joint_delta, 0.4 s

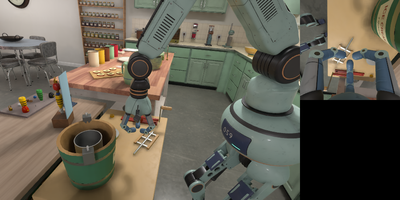R joints 9 32 111 3 29 33, 434 -75 813, 0 0 -100, 71 -71 0, 16, tips 0 -19 131, 13 8 129, -13 7 130. Torso joints 247. Base. Camera 546 390 1189, -28 -85 -45, -96 28 7

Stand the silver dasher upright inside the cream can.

R499554494506451486509t500498502i505503504m495503504
